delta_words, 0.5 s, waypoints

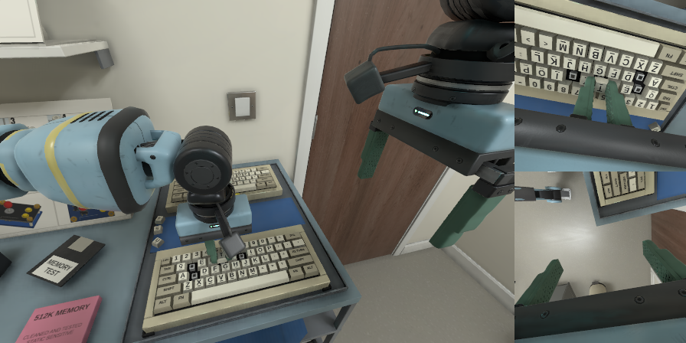R 175 169 189, 0 100 -1, -22 0 97, 110. L -68 347 228, 0 100 0, -97 0 -23, 17. Camera 400, 0 57 82, 100 0 0

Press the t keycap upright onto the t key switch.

R right 0 L down 1 open 15
